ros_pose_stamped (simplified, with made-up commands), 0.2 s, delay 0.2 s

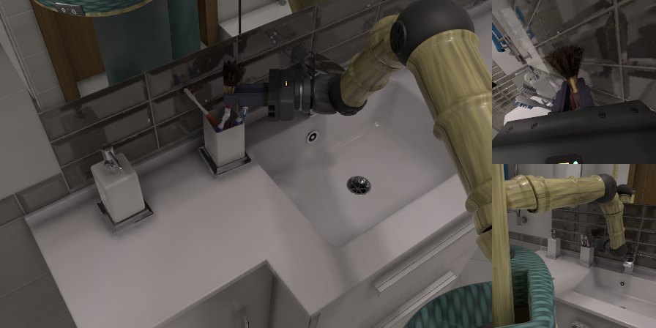R 491 -492 160, 99 13 -6, 13 -98 -13, 17. Camera 322 231 833, 12 -63 -76, -98 -19 0
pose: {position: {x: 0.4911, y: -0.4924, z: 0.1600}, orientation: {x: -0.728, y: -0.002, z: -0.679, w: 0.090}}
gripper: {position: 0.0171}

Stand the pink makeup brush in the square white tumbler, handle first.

pose: {position: {x: 0.4931, y: -0.4914, z: 0.1422}, orientation: {x: -0.729, y: -0.002, z: -0.680, w: 0.084}}
gripper: {position: 0.0000}
